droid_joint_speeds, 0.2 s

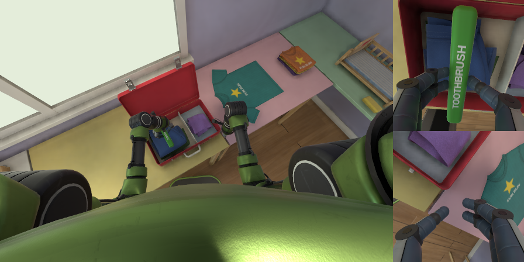R joints -3 -9 105 8 -110 24, 429 -205 152, 39 -11 -92, 86 -31 40, 20, tips 0 -24 146, 12 15 147, -12 13 147. L joints -3 -9 101 36 -74 113, 428 141 135, 0 1 -100, 42 -91 -1, 24, tips 0 21 145, 12 -21 146, -12 -21 146. Torso joints 761. Base. Head -6 69. Camera 88 -5 1001, 36 -4 -93, -10 -100 0

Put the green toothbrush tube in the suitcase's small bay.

[0.08, -0.17, 0.10, -0.16, 0.12, -0.64, 0.93, 0.000, 0.022, 0.000, 0.000, -0.017, 0.000, 0.000, -0.014, 0.000, -0.48, 0.24, -0.26, -0.14, 0.29, 0.40, 0.93, 0.000, 0.000, 0.000, 0.000, 0.000, 0.000, 0.000, 0.000, 0.000, 0.000, 0.000, 0.000, 0.00, 0.00, 0.00]
